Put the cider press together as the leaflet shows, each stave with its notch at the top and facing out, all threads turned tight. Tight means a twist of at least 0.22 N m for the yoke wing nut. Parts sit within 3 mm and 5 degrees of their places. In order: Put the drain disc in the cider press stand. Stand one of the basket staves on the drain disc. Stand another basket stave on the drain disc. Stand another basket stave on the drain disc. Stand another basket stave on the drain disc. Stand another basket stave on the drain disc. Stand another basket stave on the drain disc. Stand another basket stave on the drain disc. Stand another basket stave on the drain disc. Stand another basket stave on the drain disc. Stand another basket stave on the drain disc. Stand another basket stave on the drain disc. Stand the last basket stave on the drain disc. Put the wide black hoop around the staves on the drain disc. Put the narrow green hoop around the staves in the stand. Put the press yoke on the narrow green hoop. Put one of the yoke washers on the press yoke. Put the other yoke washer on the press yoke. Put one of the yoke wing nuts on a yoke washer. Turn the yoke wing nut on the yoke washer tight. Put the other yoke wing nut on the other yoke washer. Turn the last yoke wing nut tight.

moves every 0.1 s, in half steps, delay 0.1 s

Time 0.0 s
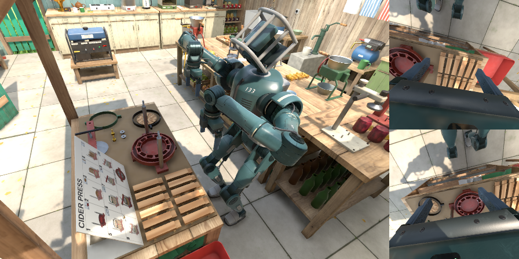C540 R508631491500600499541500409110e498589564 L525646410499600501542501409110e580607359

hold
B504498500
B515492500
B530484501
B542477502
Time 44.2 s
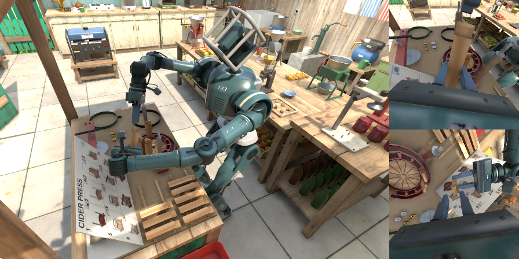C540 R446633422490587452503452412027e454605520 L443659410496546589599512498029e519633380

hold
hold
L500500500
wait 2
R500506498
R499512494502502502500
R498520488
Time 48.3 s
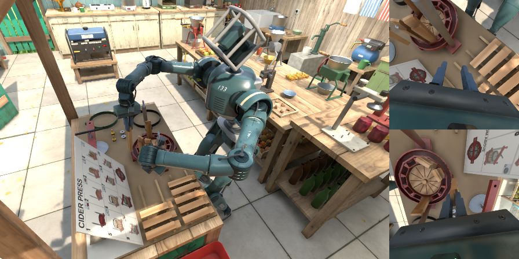C540 R434661442497600493416493447009e453611518 L477679395499592539571528436035e552628358

R528514504511528492500 L579568510454542511500
R514506500507514495500 L563566512458538508500
R506502499502504498500 L543558509465534505500
L528544504473524502500
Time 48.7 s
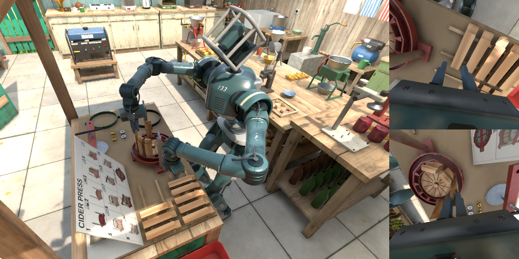C540 R438663442501600499409500458009e453611516 L491694397499600509548508412035e558629356

L512528502484514499500
L504514501492508499500
hold
L500500500500500500500
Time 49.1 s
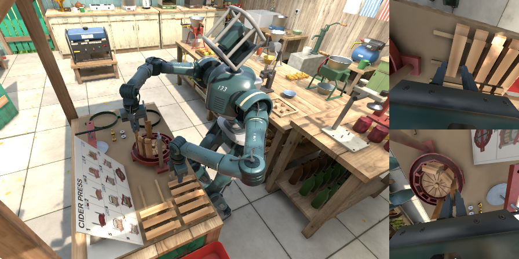C540 R438663442500600498409500458009e453611516 L493697397499600501541501409035e556630357

hold
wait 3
R500502502 L500506500
R500504502 L500516500
R500510502 L500530500e496504501
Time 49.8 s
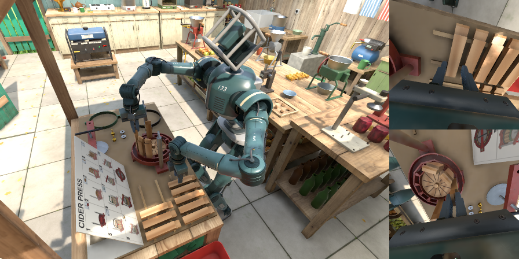C540 R438663442500600498409500458009e453611516 L493698397499600501541501409035e556631357

R500512502 L500540500
R502514502 L500538500
R502514500 L500532500
R502510500 L502520500
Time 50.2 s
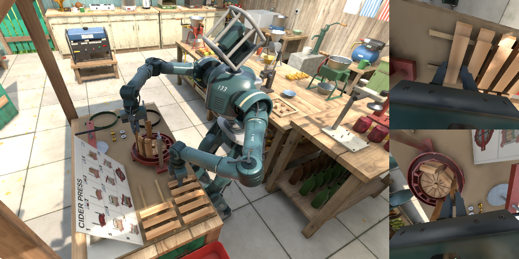C540 R438665443500600498409500458009e453613517 L493706397500600501541501409035e555633357

R500504500 L500508500
hold
hold
L500500500500500500485
R500500500
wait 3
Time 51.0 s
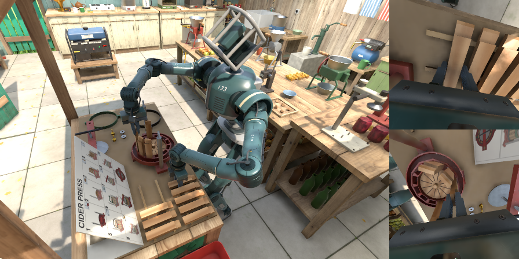C540 R438666443500600498409500458009e453613517 L493708397499600501541501409035e555634358

hold
hold
hold
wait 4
R500504500 L500490500
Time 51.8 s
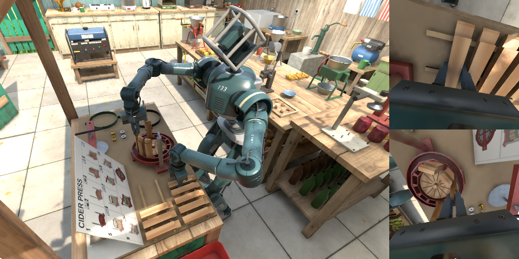C540 R438666443500600498409500458009e453613517 L493708397500600501541501409029e555634358

R500510500 L500476498
R500516500 L499454492504500503500
R500520500500500500510 L499432482507500505500
R502516500 L498418461513498508500
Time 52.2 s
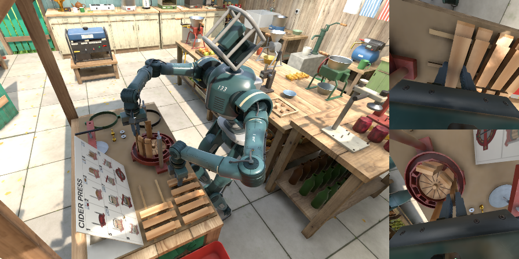C540 R438669443500600498409500458013e453615517 L493698395497600503541504409029e559630356

R500508500 L497410441519494509500
R500502500 L495410426521492507500
L492410420523490508500
R500494500 L486410421526486504500
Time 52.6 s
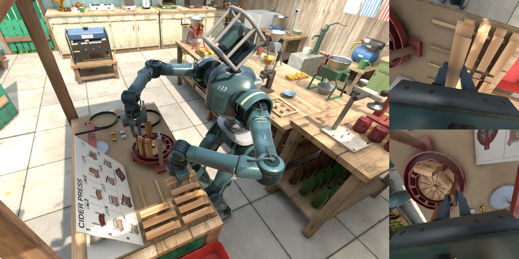C540 R439671443500600498409500458019e453615517 L492677378490597520546523414029e571625354

R500482500500498500500 L477410426528484500500
R501456496496486499500e500490500 L465408438531480497500e469476503
R504430488490470500508e503470509 L452410458533476493500
R512408476480448501500e504460513 L434420494536474488500
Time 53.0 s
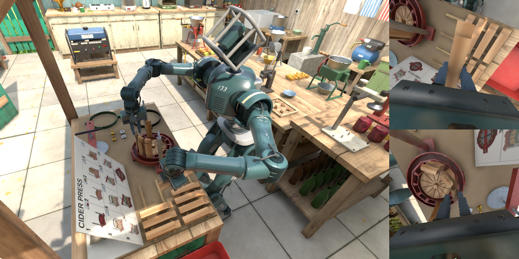C540 R439662441501600495414498449022e453612517 L485659367488591539558538428029e565620355

R522394463471428502500 L422434530539472482500
R527394456469420503500 L418458568540470476500
R529400456469422505500 L423478591539470472500
R529408458470428509500 L431492605540472466500
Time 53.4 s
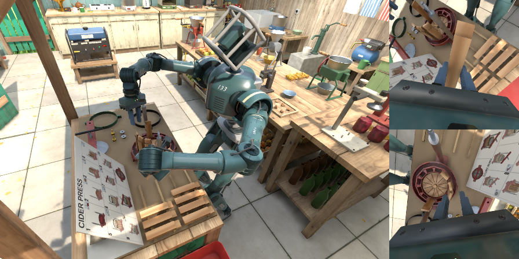C540 R445637432507596473460477411027e454606518 L466649382493576565580543458029e545619360

R524418465472436510500 L436500609540472462500
R516438474476452508500 L442506610539474458500
R511458481483466507500 L449510605540476454500
R506480491491482505500 L457510594536480453500e447524542
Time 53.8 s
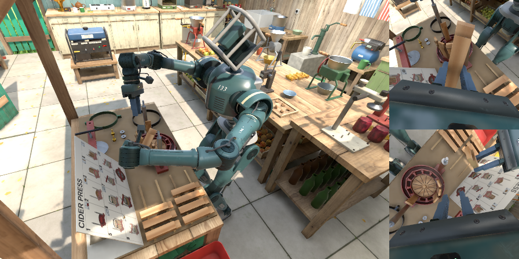C540 R449626427511592462490463408027e455603517 L456650403500558582595526482029e530625369

R503492496496492501500 L465508582533484455500
L474504561526488464500
L484504540518492473500
L493502519511494483500
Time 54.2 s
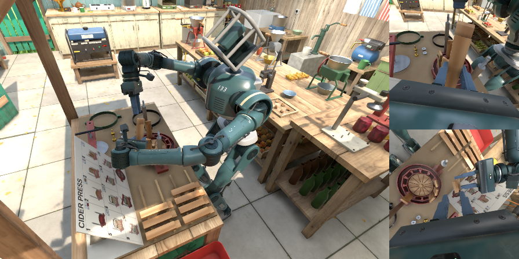C540 R449624427512591460494461408027e455604516 L450651417506538592600499494029e521630377

hold
L500500500
hold
hold
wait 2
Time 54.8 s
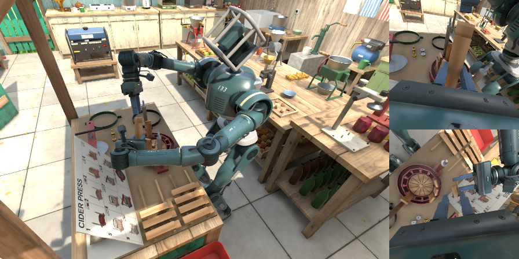C540 R449625427512591460494461408027e455604516 L450651417505537593600498495029e521630377

R501506496
R501512494
R502522488
R504528486
R506530487
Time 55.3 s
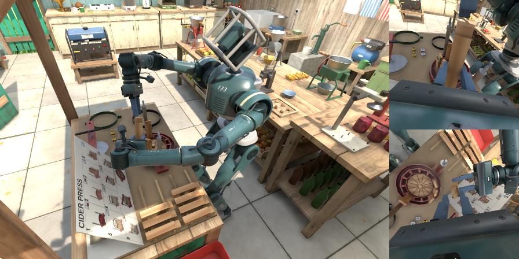C540 R449629425512591461494461408027e455606515 L450651417505538593600498495029e521630377

R504526488
R501516492
R501508496
hold
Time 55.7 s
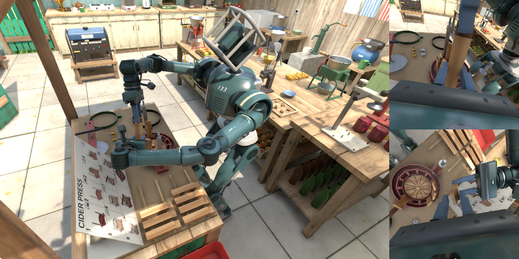C540 R450633423512591460494461408027e455608514 L450651417505538593600498495029e521630377

hold
R500498500500500500473
hold
hold
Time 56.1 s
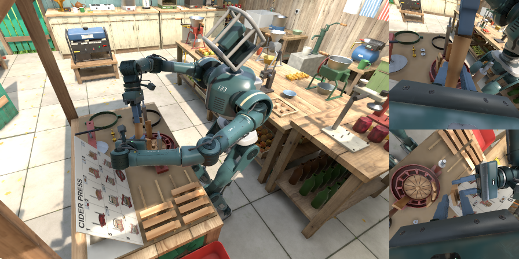C540 R450633423512591461494461408018e455608514 L450651417505538593600498495029e521630377

hold
hold
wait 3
L500500500500500500510
L500500500500500500509
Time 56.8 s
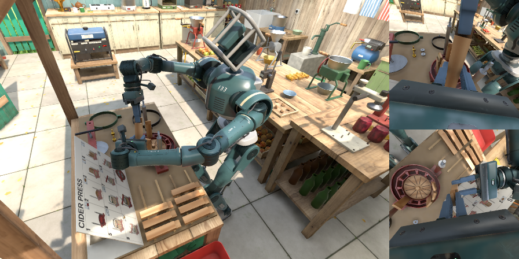C540 R450633423512591460494461408009e455608514 L450651417505538593600498495030e521630377

hold
hold
R498500502502500502500 L501498496
R495500505502502502500 L500494486
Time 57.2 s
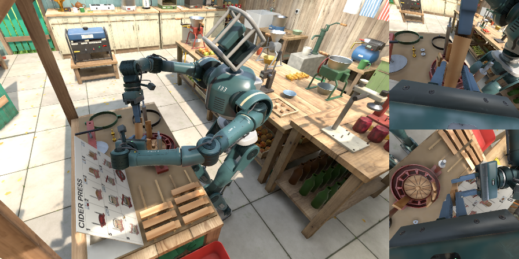C540 R450633423512591461494461408009e455607514 L450651417505538593600498495038e521630377

R481500517507512505500 L507496469493504505500
R455500540515526510500 L520506450484512514497
R427502563520544513500 L542524438472520526500
R415508576520558511500 L567548438460530536500
